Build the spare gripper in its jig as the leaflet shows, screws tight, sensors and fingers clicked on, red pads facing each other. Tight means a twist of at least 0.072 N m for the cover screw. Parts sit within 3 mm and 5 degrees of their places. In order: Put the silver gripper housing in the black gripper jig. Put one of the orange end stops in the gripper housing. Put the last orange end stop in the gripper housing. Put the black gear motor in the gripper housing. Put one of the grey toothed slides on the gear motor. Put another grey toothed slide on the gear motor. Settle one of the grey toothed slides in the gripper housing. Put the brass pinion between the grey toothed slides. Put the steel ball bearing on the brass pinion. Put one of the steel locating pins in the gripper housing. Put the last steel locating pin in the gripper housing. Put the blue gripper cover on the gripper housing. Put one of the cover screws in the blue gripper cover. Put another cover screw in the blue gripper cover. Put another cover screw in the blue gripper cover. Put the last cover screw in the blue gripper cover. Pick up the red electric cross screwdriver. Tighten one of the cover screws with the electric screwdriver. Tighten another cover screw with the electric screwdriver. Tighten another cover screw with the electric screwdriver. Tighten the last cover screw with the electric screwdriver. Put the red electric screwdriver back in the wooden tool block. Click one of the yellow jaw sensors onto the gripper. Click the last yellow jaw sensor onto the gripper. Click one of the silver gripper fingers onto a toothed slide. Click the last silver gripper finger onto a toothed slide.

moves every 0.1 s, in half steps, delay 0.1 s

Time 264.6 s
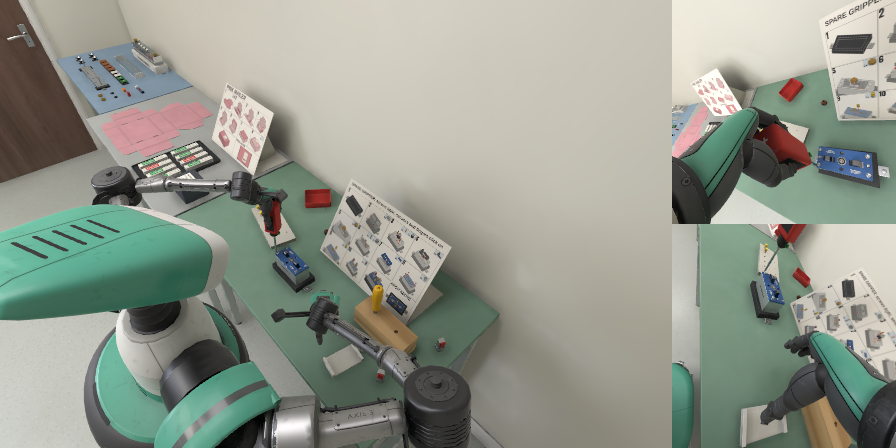C544 R482725391500600500498500600096t515488623i521606624m504606625r487607622l472604602e531643305 L446695465502600499478499402035t513479624i523429626m506428626r488439621l472434609e353651446

L498494500500482500500
L498494498500482500500t508459484i497525491r500498500
L498494498500484500500
L500496498500490500500
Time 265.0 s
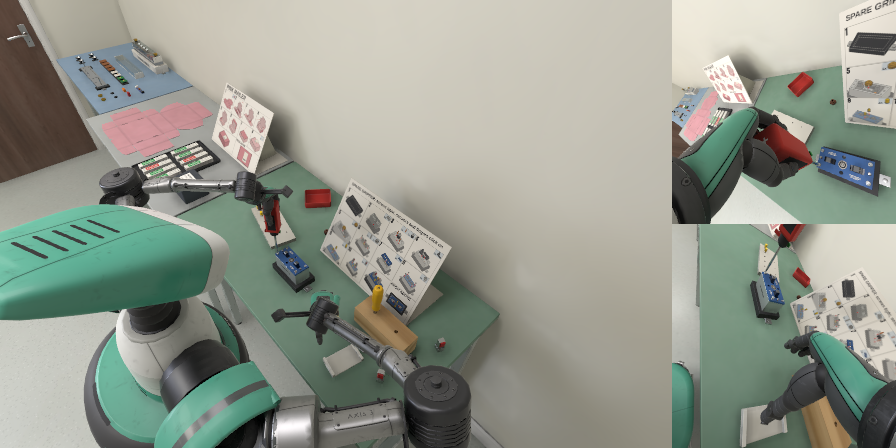C544 R482725391500600500498500600096t515488623i521606624m504606625r487607622l472604602e531643305 L445694465502600499491499400036t516479624i523429626m506429626r488439620l472434609e356653447

Lm499514495r500501500
hold
hold
L502484498500504500500r500498500
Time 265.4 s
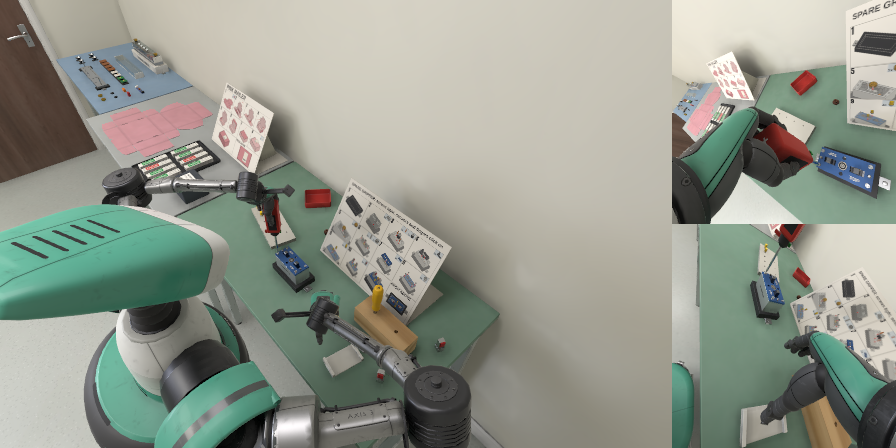C544 R482725391500600500498500600096t515488623i521606624m504606625r487607622l472604602e531643305 L445695465502600499493499400035t517480625i522429626m505429625r488440620l472434609e357653448

L504472494500512500500
L508468488500524500500
L512472482500534500500r500501500
L516474478500540500500
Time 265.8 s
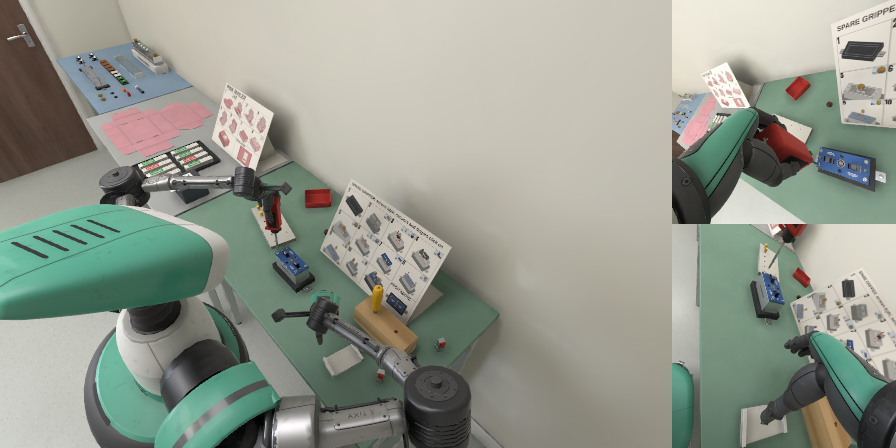C544 R482725391500600500498500600096t515488623i521606624m504606625r487607622l472604602e531643305 L447689463502600498477499403035t517479624i522429626m505429625r488440620l472434609e355651447

L518474476500546500500
L520478474500548500500i498526491r500498500
L522482474500548500500
L522488472500548498500
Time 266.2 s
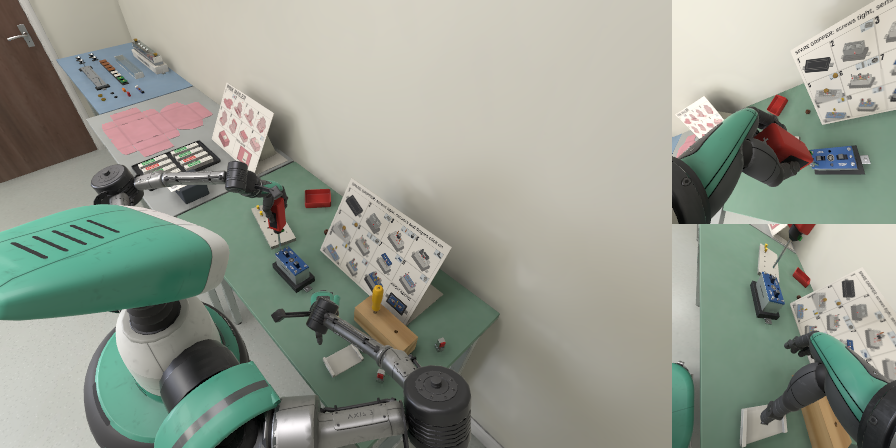C544 R482725391500600500498500600096t515488623i521606624m504606625r487607622l472604602e531643305 L451685457501600498445499417035t517479624i521429626m505429625r488440620l472434609e352649445

L522492470500548498500t504459484r501502500
L522500468500548500500
L522504470500548500500
L522510472500548498500t503459484r500498501
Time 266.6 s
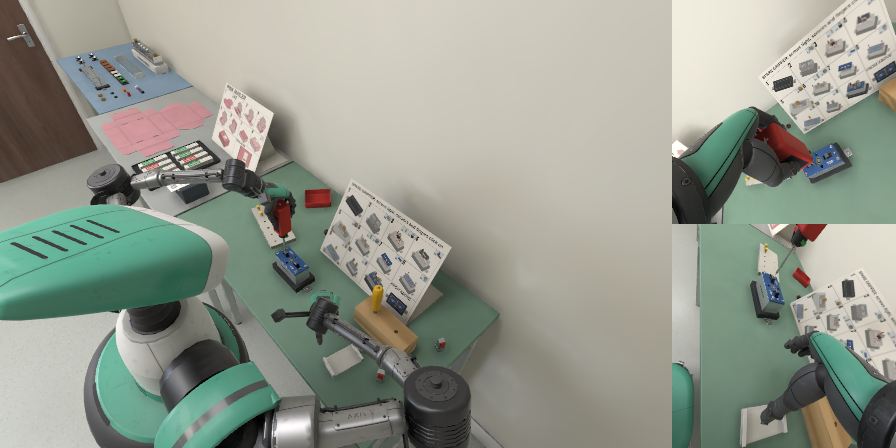C544 R482725391500600500498500600096t515488623i521606624m504606625r487607622l472604602e531643305 L456685451500600498419499442035t517480624i521429626m505429625r488441620l472434609e351649445

L522512474500546498500
L518514478500542498500
L514516480500536500500
L512514484500530500500
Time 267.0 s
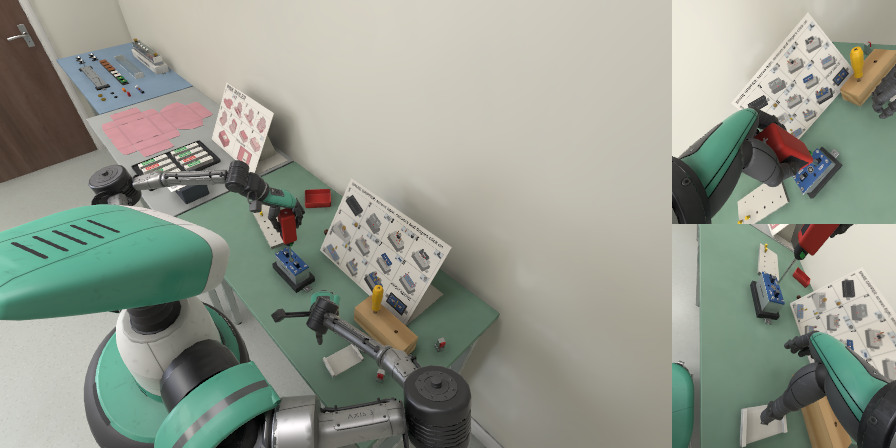C544 R482725391500600500498500600096t515488623i521606624m504606625r487607622l472604602e531643305 L460688446501600498405500467035t517479624i521429626m505429625r488440621l472434609e351649445

L510512486500526498500
L506516490500518500500
L502518494500510500500
L502510496
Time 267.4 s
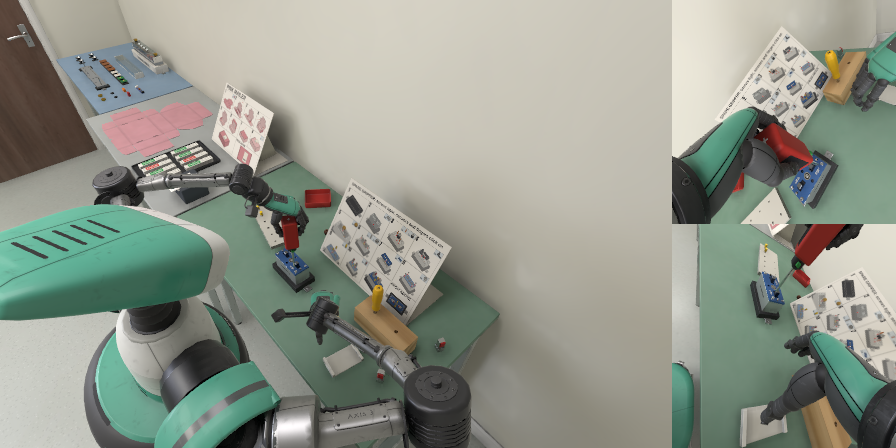C544 R482725391500600500498500600096t515488623i521606624m504606625r487607622l472604602e531643305 L461692444500600498401500484035t517479624i521429626m505429625r488440621l472434609e353651446

hold
hold
hold
L500500504496500500500
L502502506492500500500
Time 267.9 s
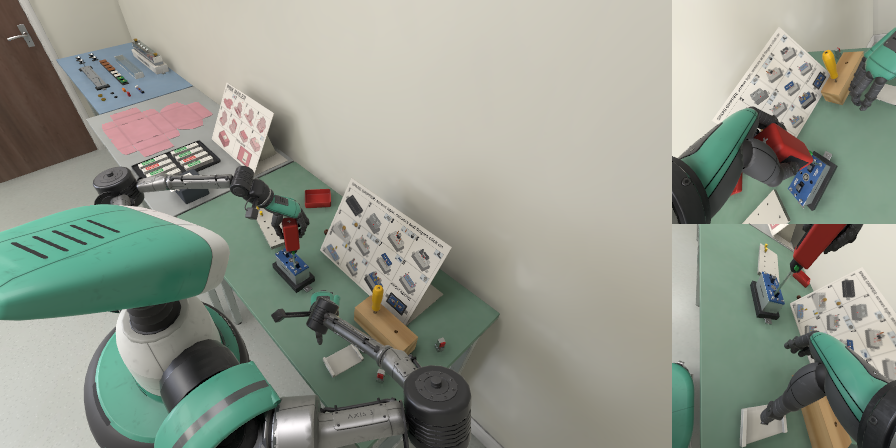C544 R482725391500600500498500600096t515488623i521606624m504606625r487607622l472604602e531643305 L462693444501600498401500484035t517479624i521429626m505429625r488440621l472434609e353651446

L502502504
hold
L500498500
Lt502459484
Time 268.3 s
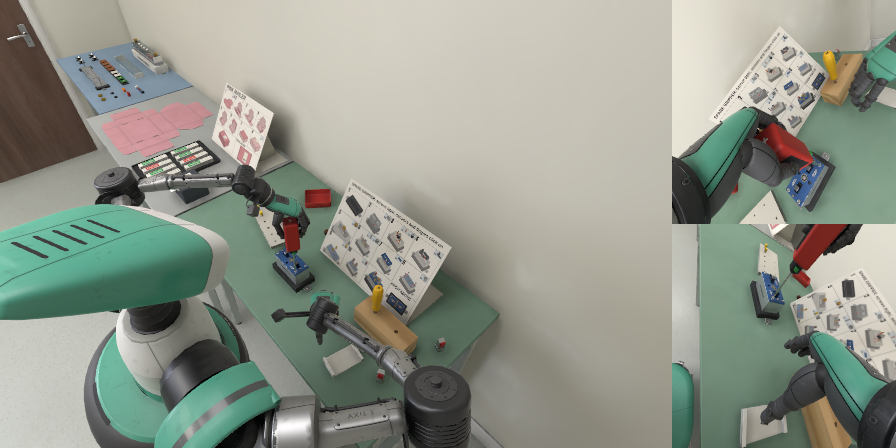C544 R482725391500600500498500600096t515488623i521606624m504606625r487607622l472604602e531643305 L462694444501600495401500484035t517479624i521429626m505429625r488440621l472434609e353652446

hold
hold
L500500500
L500506500
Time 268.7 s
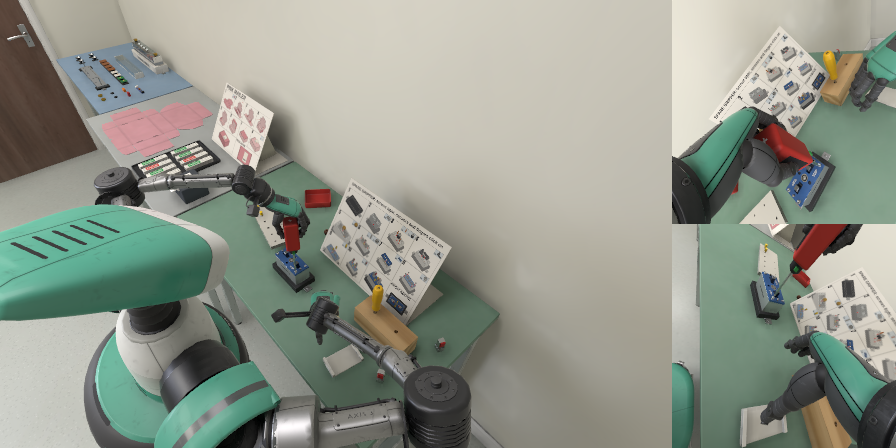C544 R482725391500600500498500600096t515488623i521606624m504606625r487607622l472604602e531643305 L462694445501600495401500484035t515479624i521429626m505429625r488439621l472434609e353652446

L500510498
L500512498
L498514498
L498514500
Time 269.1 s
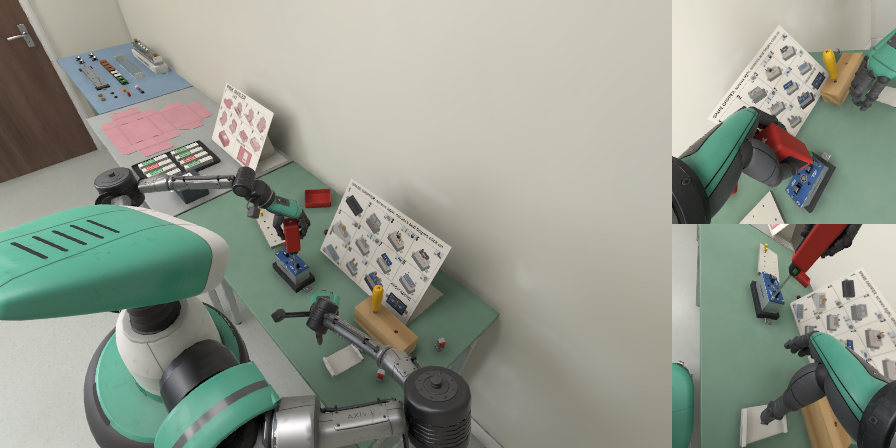C544 R482725391500600500498500600096t515488623i521606624m504606625r487607622l472604602e531643305 L462695444501600495401501484035t515479624i521429626m505429625r488439621l472434609e353652446

hold
Lt504460485m499514496r500500499
hold
L498514500r501501499
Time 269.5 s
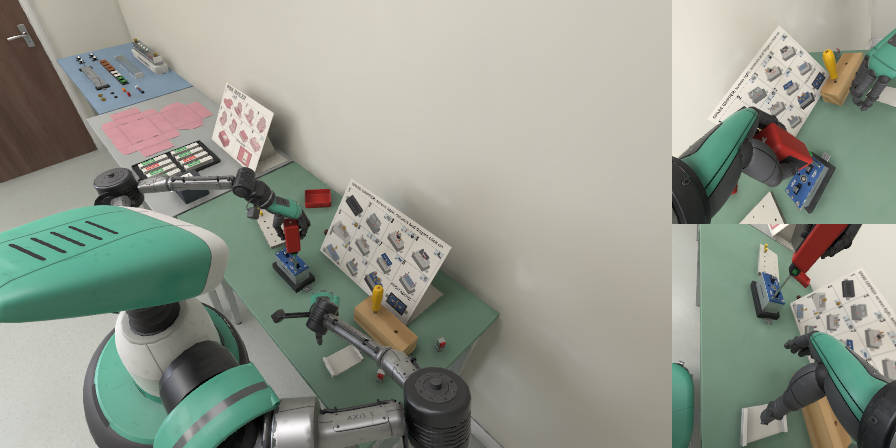C544 R482725391500600500498500600096t515488623i521606624m504606625r487607622l472604602e531643305 L462695444501600495401501484035t515479624i521429626m505429625r488439620l472434609e353652446

Lr501503499
hold
hold
hold
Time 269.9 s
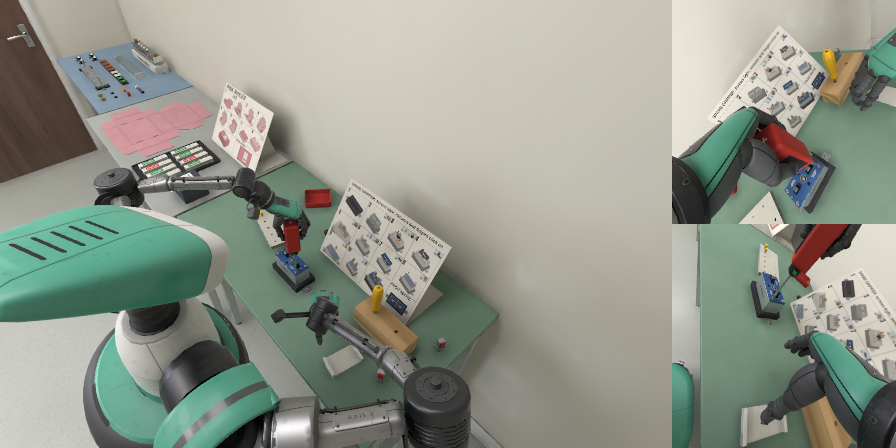C544 R482725391500600500498500600096t515488623i521606624m504606625r487607622l472604602e531643305 L462695444501600495401501484035t516479624i521429626m504429625r488440620l472434609e353652446

L498514502
hold
hold
hold
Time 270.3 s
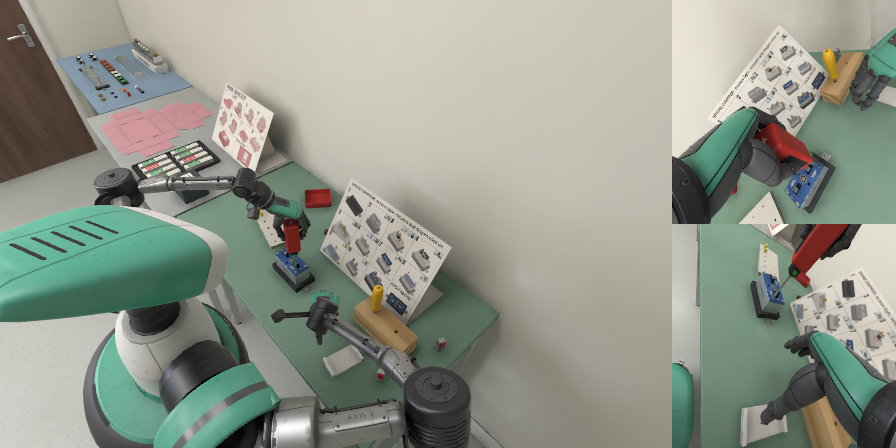C544 R482725391500600500498500600096t515488623i521606624m504606625r487607622l472604602e531643305 L462696444501600495401501484035t516479624i521429626m504429625r488440619l472434609e353652446

hold
hold
hold
hold
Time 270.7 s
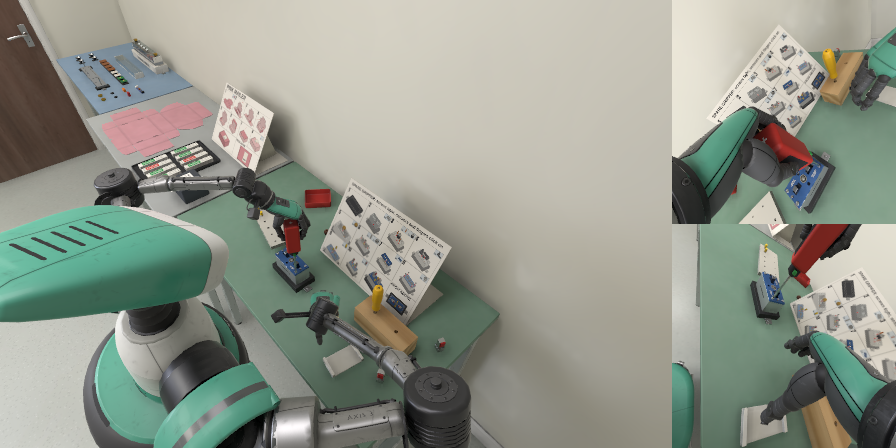C544 R482725391500600500498500600096t515488623i521606624m504606625r487607622l472604602e531643305 L462696444501600495401500484035t516479624i521429626m504429625r488440619l472434609e353652446

L498514500
hold
hold
Lt502459485r500501500
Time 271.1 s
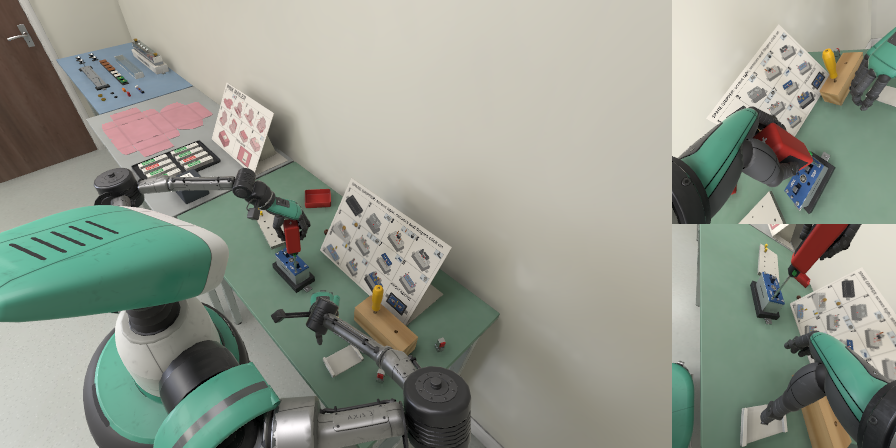C544 R482725391500600500498500600096t515488623i521606624m504606625r487607622l472604602e531643305 L462696444501600495401501484035t516479624i521429626m504429625r488440619l472434609e353652446

hold
hold
L498514502m500514495r501500500
hold
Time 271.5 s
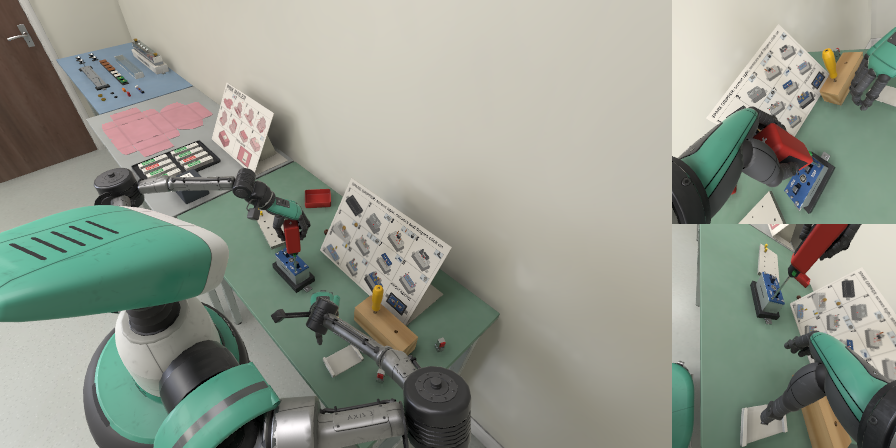C544 R482725391500600500498500600096t515488623i521606624m504606625r487607622l472604602e531643305 L462696444501600495401500484035t516479624i521429626m504429625r487440620l472434609e353652446

hold
hold
hold
L498514500
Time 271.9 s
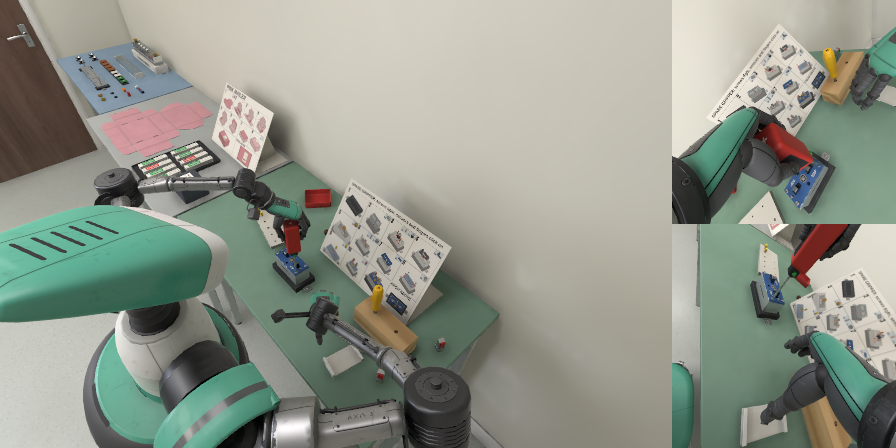C544 R482725391500600500498500600096t515488623i521606624m504606625r487607622l472604602e531643305 L462696444501600495401500484035t518479624i521428626m504430625r488441620l472434609e353652446

hold
Lt497460485i500528490m501513496r500497502
Lt494461485i500529490r500495502
Lt491461484r500493503
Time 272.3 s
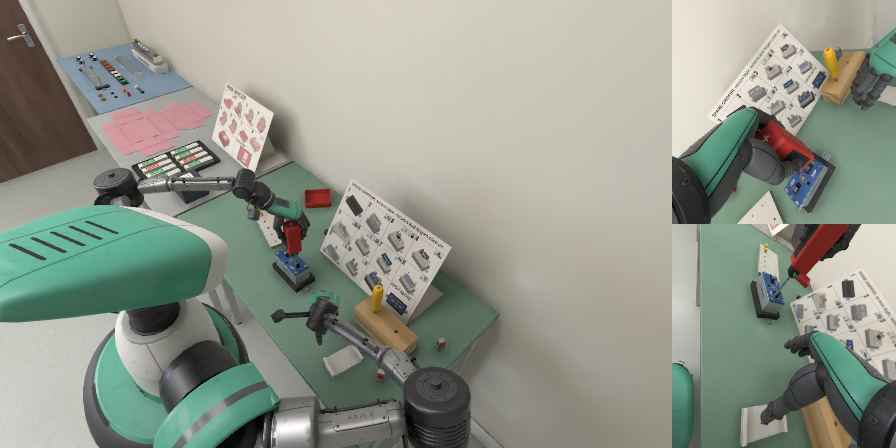C544 R482725391500600500498500600096t515488623i521606624m504606625r487607622l472604602e531643305 L462696444501600495401501483034t525478624i520427626m504431625r488443619l472434609e353652446

Lt487461485i500530490m501510497r500494502
Lt484460484m501507497r500501500
hold
L498514498t482460484
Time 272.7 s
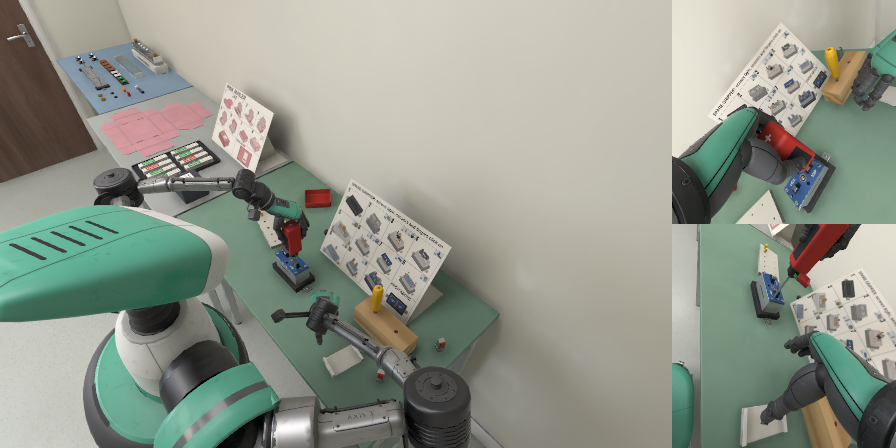C544 R482725391500600500498500600096t515488623i521606624m504606625r487607622l472604602e531643305 L462696445502600495402501482033t529478624i519428625m504434624r488437622l472434609e353652446

Lt481460484m501507498r500499500
hold
hold
L498512500498498502500r500501500
L498506500498484502500
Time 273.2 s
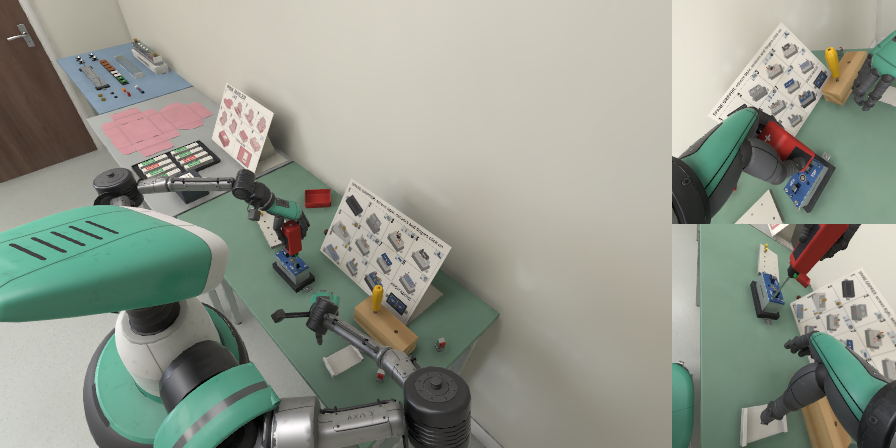C544 R482725391500600500498500600096t515488623i521606624m504606625r487607622l472604602e531643305 L462696444502600495402501482033t528478624i519427625m504433624r488438621l472434609e353652446

L498500500500472502500
L498494500500468502500m501509497r500499500
L500490502500466500500
L500486502502466500500t488460483i501528491r500502499
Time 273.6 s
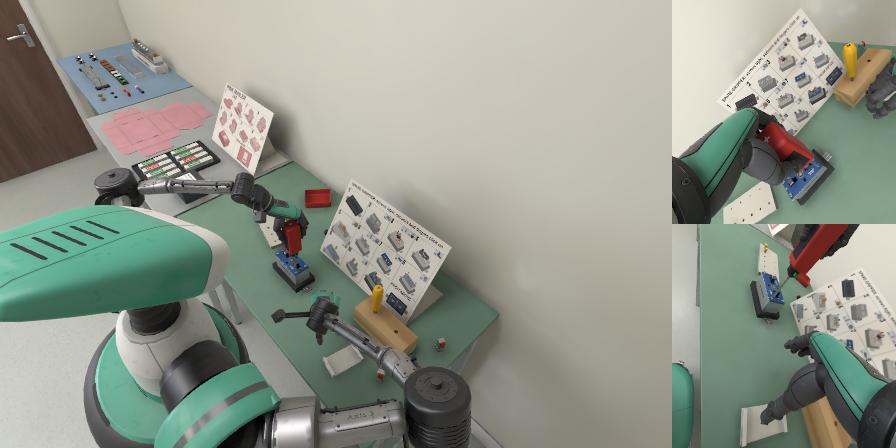C544 R482725391500600500498500600096t515488623i521606624m504606625r487607622l472604602e531643305 L462696444502600495407500462035t520479625i520427625m504431625r488437622l472434609e353652446

L500486500502468500500i500527491r500506498
L500490498500470500500
L500494496500472500500t495459484i498524492m500513496r501508497
L500494498502474500500
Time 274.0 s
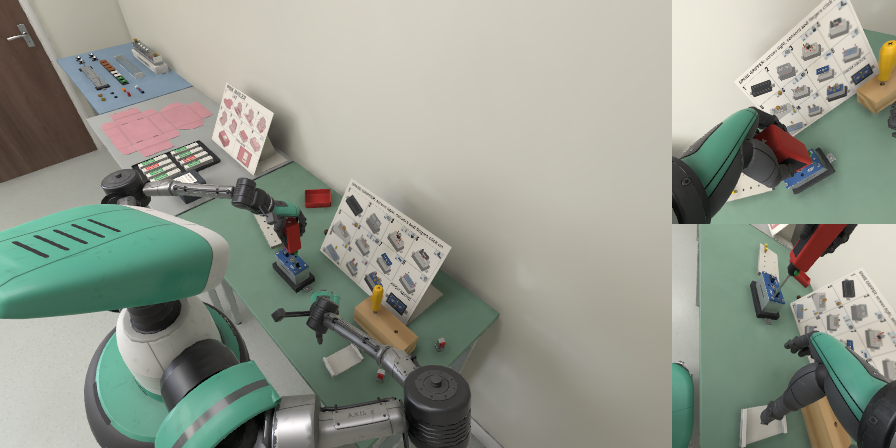C544 R482725392500600500498500600096t515488623i521606624m504606625r487607622l472604602e531643305 L462695445503600495421500439035t510480624i522430625m505429626r487435622l472434609e356654447

L498494498502474500500t501460485m500514495r501506498
L498496498500476502500
L498496498500480502500t507460486m499515495
L498498498500482502500t511461486i498521493
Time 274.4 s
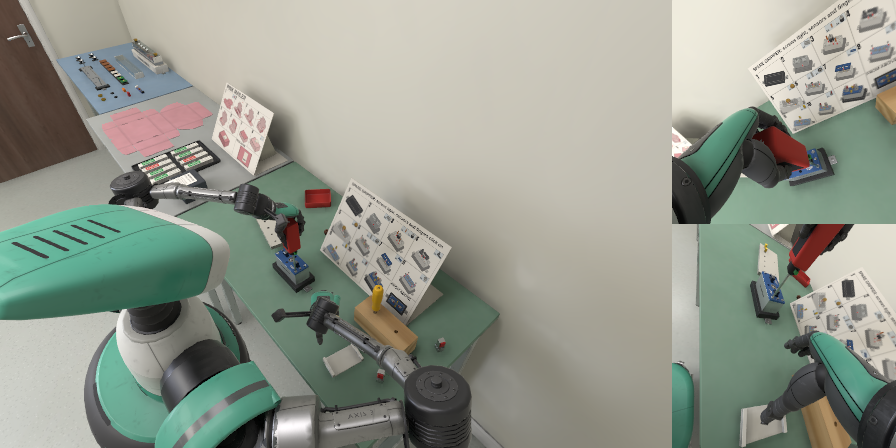C544 R482725391500600500498500600096t515488623i521606624m504606625r487607622l472604602e531643305 L462695445504600497436500423034t502479623i523432625m506428626r487435622l472434609e361658449

L500500498500486502500t514461486i498520493
hold
Lt513460486
L498498500500500500500
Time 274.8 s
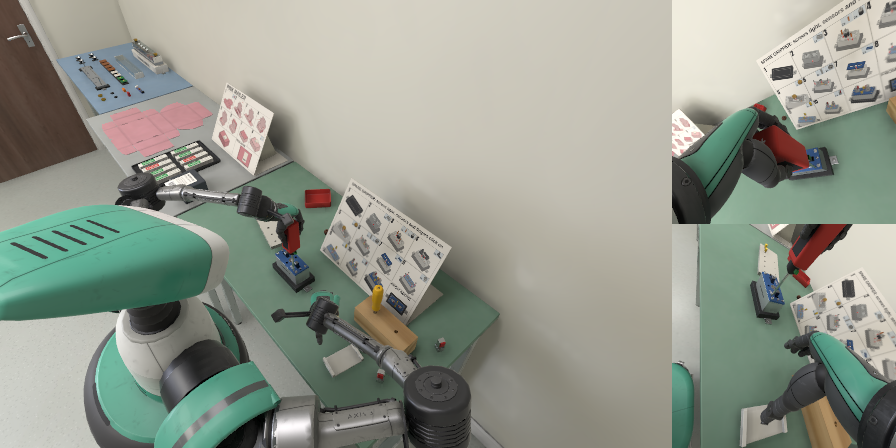C544 R482725391500600500498500600096t515488623i521606624m504606625r487607622l472604602e531643305 L462695445504600497443500418035t506480624i523431625m505428626r487437621l472434609e364659450

Lt512459485i498522492r501503499
Li498523492r500501500
L500496498
hold
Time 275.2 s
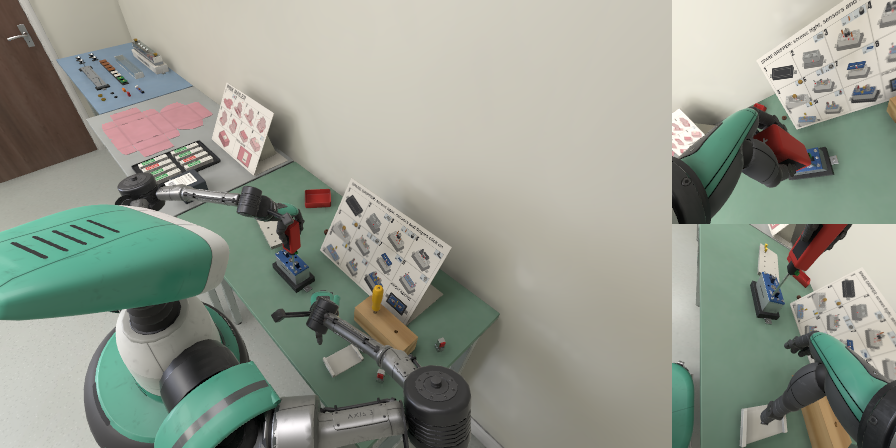C544 R482725391500600500498500600096t515488623i521606624m504606625r487607622l472604602e531643305 L462695445504600497443500418036t512480624i522430625m505429626r487439621l472434609e363659450

L500494500t509458484r500498500
L500492500
hold
L500494498i498525491r501502500
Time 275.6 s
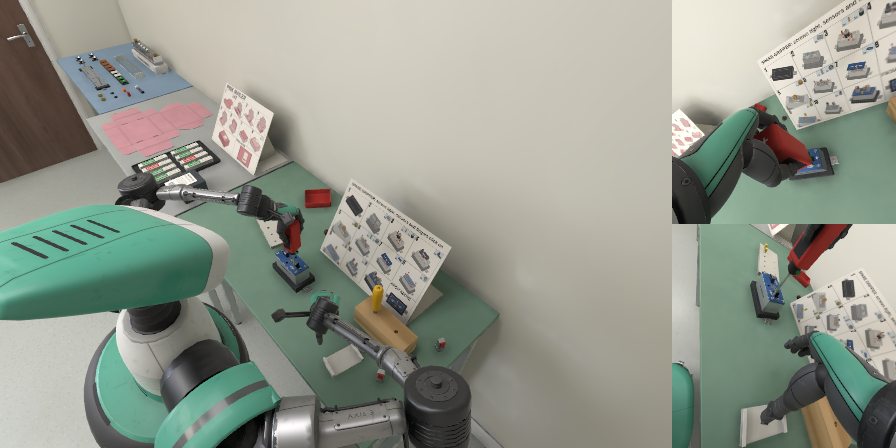C544 R482725391500600500498500600096t515488623i521606624m504606625r487607622l472604602e531643305 L462695445504600497443500418036t513480624i522429626m505429626r487438621l472434609e364659450

hold
L500494500
L498494500t507458484r500498500
Lt507458484r500496501
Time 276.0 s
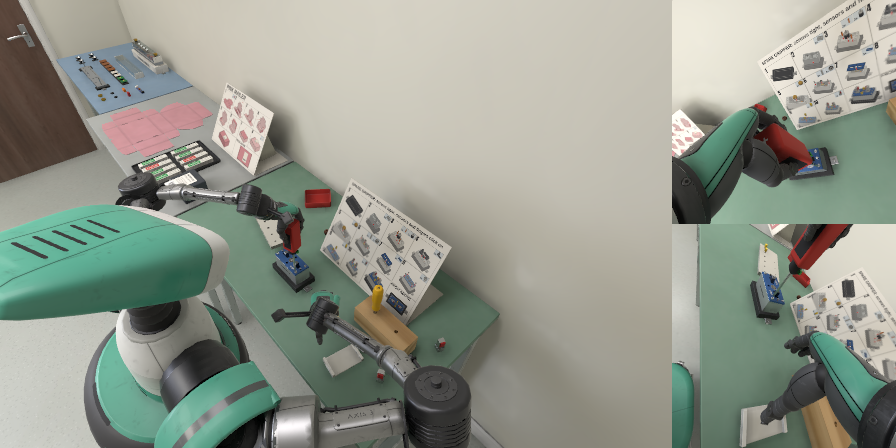C544 R482725391500600500498500600096t515488623i521606624m504606625r487607622l472604602e531643305 L462694445504600497443500418036t515480625i522429626m505429626r488439621l472434609e364658450

Lr500497501
Lr500501500
hold
L506488496500504500500r500499500
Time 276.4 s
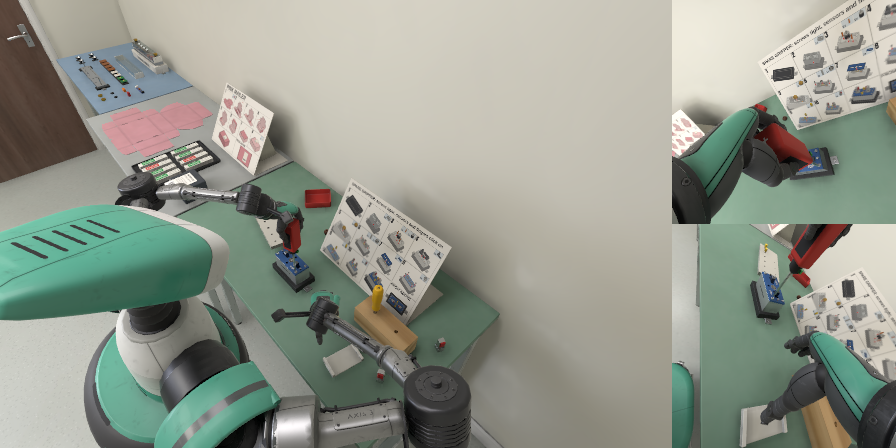C544 R482725391500600500498500600096t515488623i521606624m504606625r487607622l472604602e531643305 L462694445504600497443500418036t515480625i522429626m505429626r488438621l472434609e364658450

L514468490500510500500
L528446480500520500500
L546430468500532500500
L560418457500542500500
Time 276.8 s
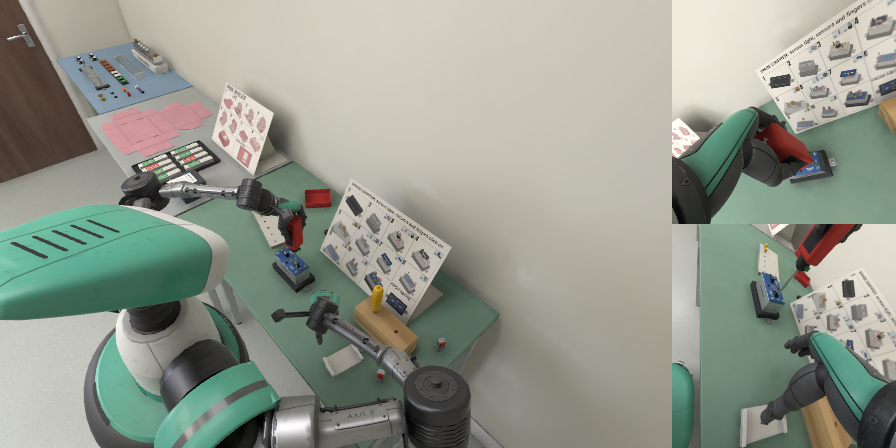C544 R482725391500600500498500600096t515488623i521606624m504606625r487607622l472604602e531643305 L465688442504600497436500423035t516480625i522429626m505429626r487439621l472434609e367659451

L568406451500548500500
L573408445500552500500
L581416441500554498500e602482505
L589438435498556498500e606482495
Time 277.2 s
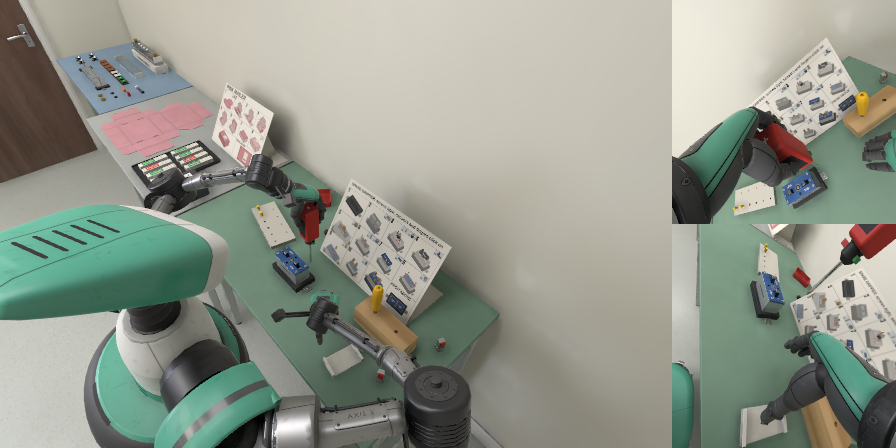C544 R482725391500600500498500600096t515488623i521606624m504606625r487607622l472604602e531643305 L478669432502600496414499449035t516480625i522429626m505429626r487439621l472434609e386658454

L597464429498554500500e610490485
L603484425500552500500e606496477
L605496423500552498500
L605500423500552498500
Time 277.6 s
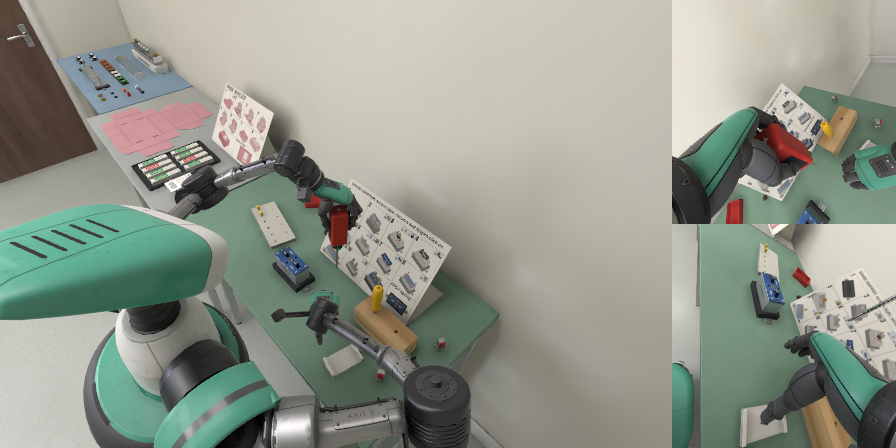C544 R482725391500600500498500600096t515488623i521606624m504606625r487607622l472604602e531643305 L502660415499600495400499493035t516480625i522429626m505429626r487439621l472434609e415655449

L605500423500552498500
L605502423498552498500
L605506425498552498500
L593528433500554498500
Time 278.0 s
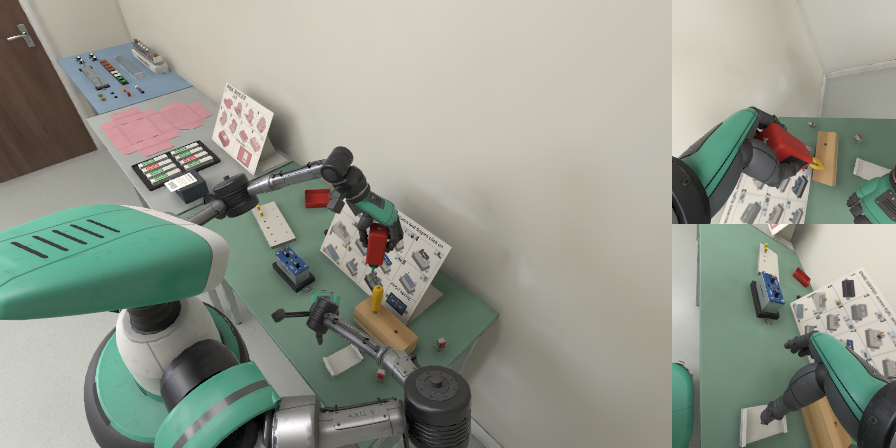C544 R482725391500600500498500600096t515488623i521606624m504606625r487607622l472604602e531643305 L524661399497600495405498532035t516480625i522429626m505429626r487439621l472434609e438652435

L572562449500558498500
L542592470500556498500
L516604490498550498500
L502600502498540498500
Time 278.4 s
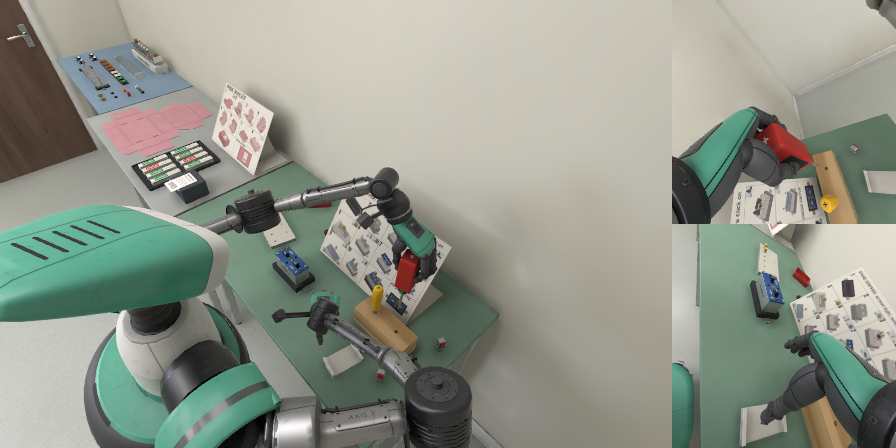C544 R483725391500600500498500600096t515488623i521606624m504606625r487607622l472604602e531643305 L538675389495600497427499568035t516480625i522429626m505429626r487439621l472434609e447657423

L498584504500532500500
L498564500500522500500
L498546500500510500500
L498528500
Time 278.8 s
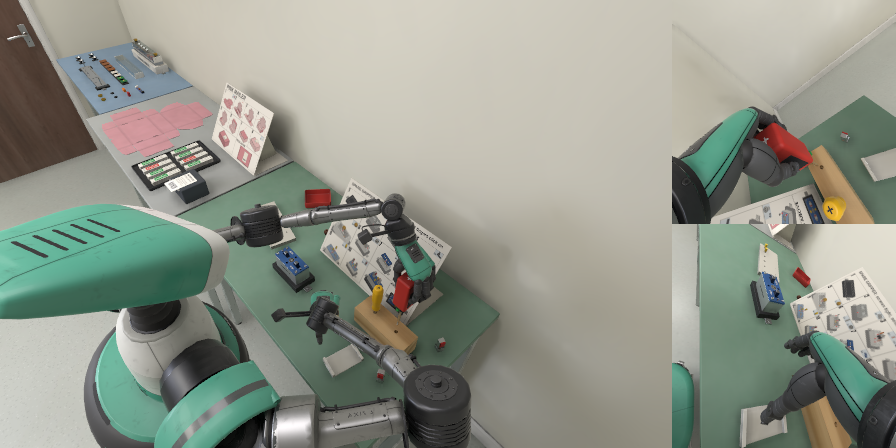C544 R482725392500600500498500600096t515488623i521606624m504606625r487607622l472604602e531643305 L538691389495600497442500582035t516480625i522429626m505429626r487439621l472434609e448662420

L498510500
hold
L500496500t504459484i498526491m499514495r501500500
hold
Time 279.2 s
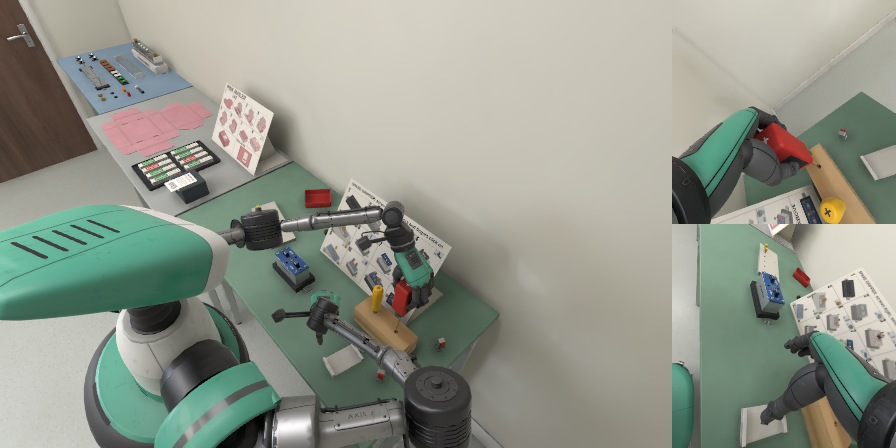C544 R482725391500600500498500600096t515488623i521606624m504606625r487607622l472604602e531643305 L538695389495600497443500582035t516480625i522429626m505429626r487439621l472434609e448664420

L500498500
L500502502
L500506504
L500508504e500498502
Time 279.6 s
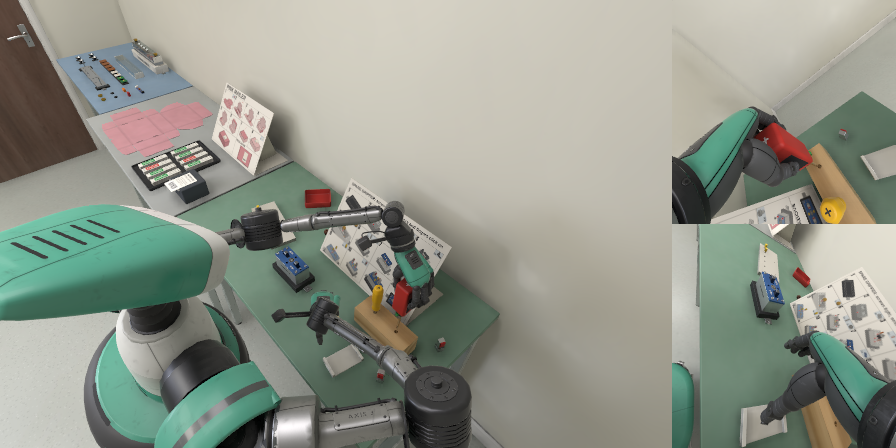C544 R483725391500600500498500600096t515488623i521606624m504606625r487607622l472604602e531643305 L538695390495600497443500582035t516480625i521429626m504430625r488439621l472434609e448664420

L500508502498502500500e498498502
L500508500
L498510498500500500500
L498510498
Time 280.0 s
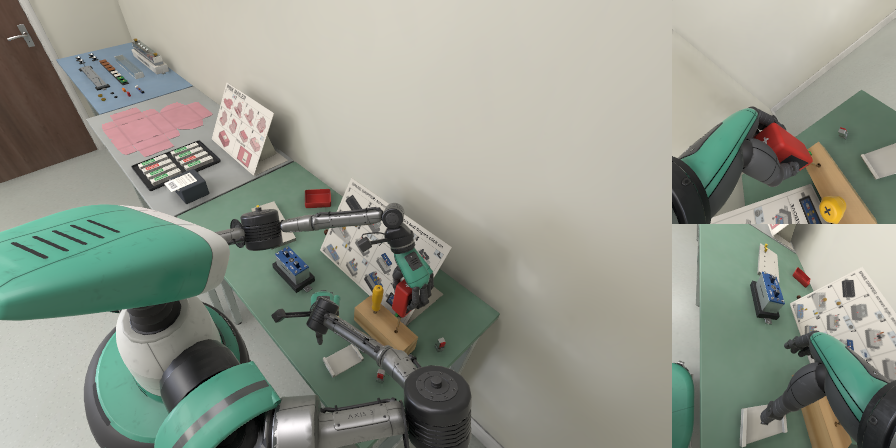C544 R482725391500600500498500600096t515488623i521606624m504606625r487607622l472604602e531643305 L538697390495600496444500583035t516480625i521429626m504430625r488439621l472434609e448664420

L500508500
L500508500t503459484r501499501
L498510500
L498510500
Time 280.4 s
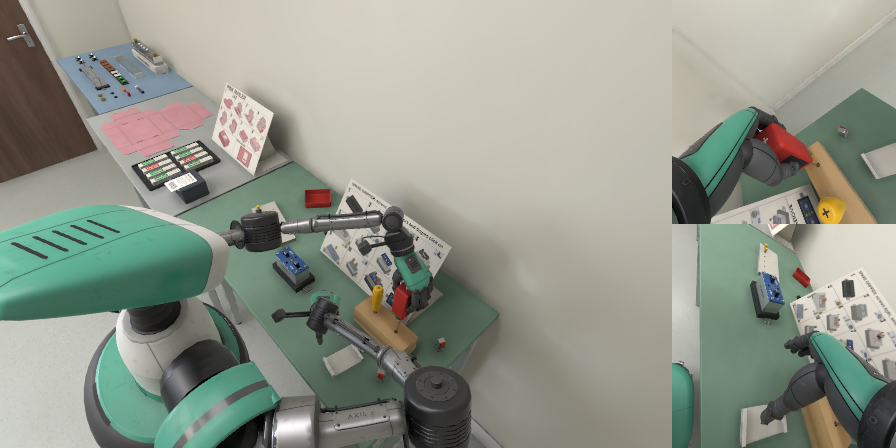C544 R482725391500600500498500600096t515488623i521606624m504606625r487607622l472604602e531643305 L538700390495600496443500582035t516480625i521429626m504430625r488439621l472434609e447666420

L500508500t503459484r500496501
L500508500
L498508500
L498508500t503459484r501499500
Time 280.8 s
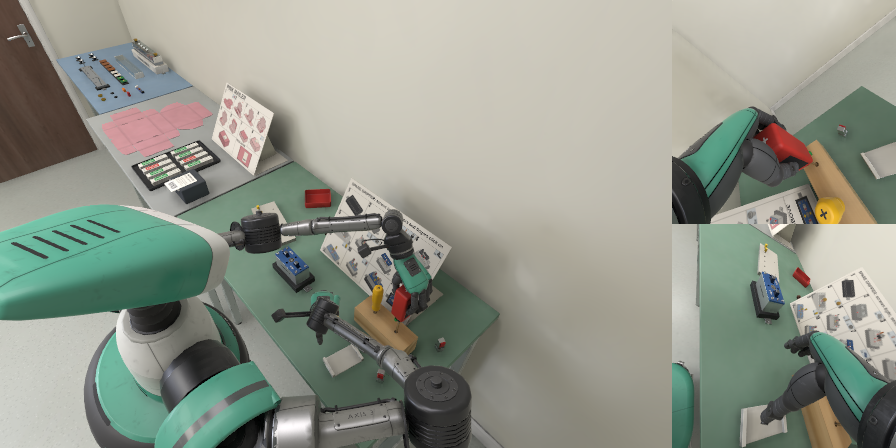C544 R482725391500600500498500600096t515488623i521606624m504606625r487607622l472604602e531643305 L538703390495600496443500582035t515480625i521429626m504429625r488438621l472434609e447667420

L500508500
L500510500
L500510498
L498508498
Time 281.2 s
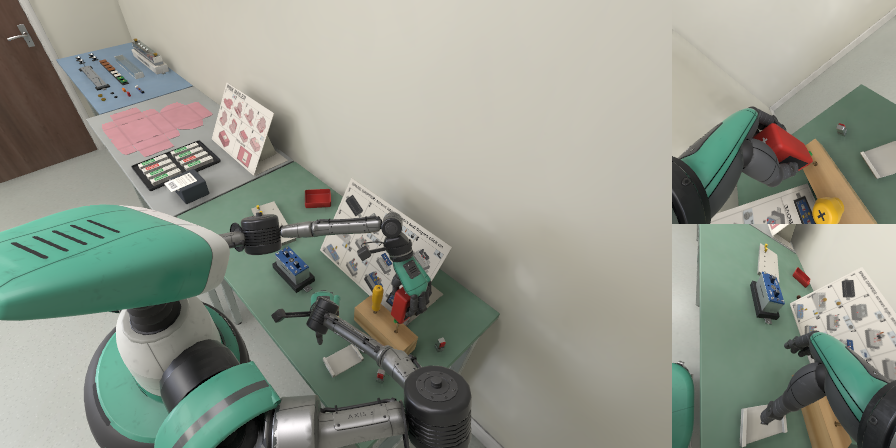C544 R482725391500600500498500600096t515488623i521606624m504606625r487607622l472604602e531643305 L538705390495600496443500582035t515480624i521429626m504429625r488438621l472434609e447668420

L498508500
L500508500
L500508500r501500500
L500508500
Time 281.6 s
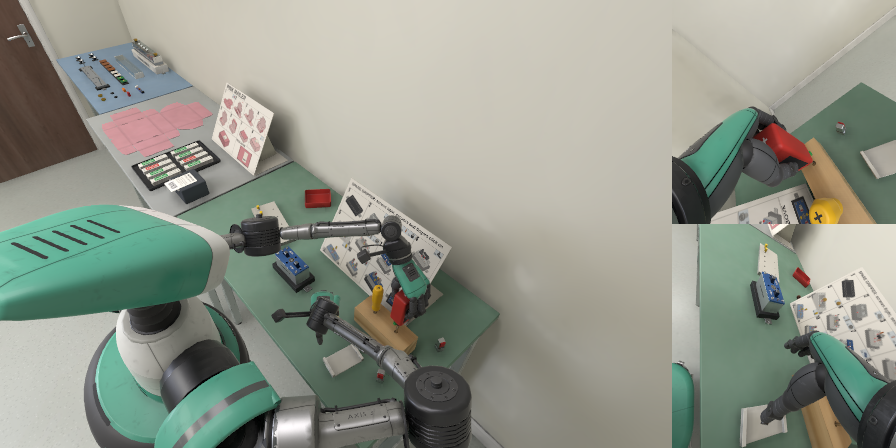C544 R482725391500600500498500600096t515488623i521606624m504606625r487607622l472604602e531643305 L538708390495600496443500582035t515480624i521429626m504429625r488438621l472434609e447669419

L498510500
L498510498
L500508500
L500508500
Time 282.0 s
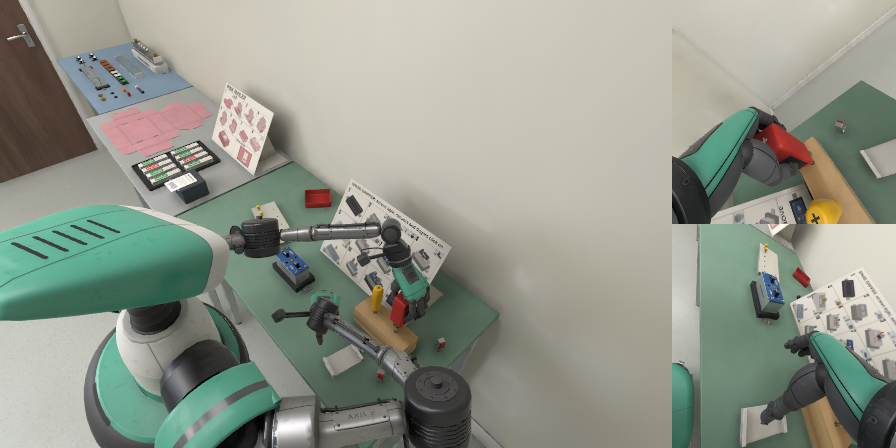C544 R482725391500600500498500600096t515488623i521606624m504606625r487607622l472604602e531643305 L538710390495600496443500582035t515480624i521429626m504429625r488438621l472434609e447670419

L500508500
L500508500
L500508500
L500506500
